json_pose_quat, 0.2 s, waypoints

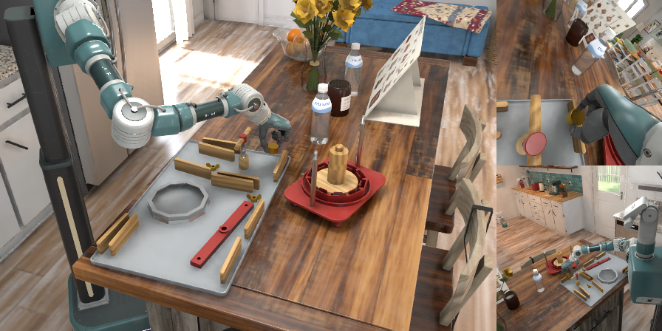R 550 -349 85, 0 1 -100, 95 30 0, 17, tips 15 23 124, 15 67 125, 7 44 68, -10 40 61, -21 40 54. Base. Camera 79 -1581 904, 25 79 -56, 95 -31 -2
{"arm": {"position": [0.550, -0.349, 0.085], "rotation": [0.001, -0.590, -0.807, -0.002], "gripper": 0.017, "thumb": [0.015, 0.023, 0.124], "index": [0.015, 0.067, 0.125], "middle": [0.007, 0.044, 0.068], "ring": [-0.010, 0.040, 0.061], "little": [-0.021, 0.040, 0.054]}, "base": [0.000, 0.000, 0.000]}

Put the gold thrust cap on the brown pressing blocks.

{"arm": {"position": [0.572, -0.384, 0.132], "rotation": [0.005, -0.675, -0.738, -0.005], "gripper": 0.002, "thumb": [0.016, 0.036, 0.121], "index": [0.017, 0.054, 0.122], "middle": [0.007, 0.044, 0.066], "ring": [-0.010, 0.040, 0.058], "little": [-0.021, 0.040, 0.053]}}
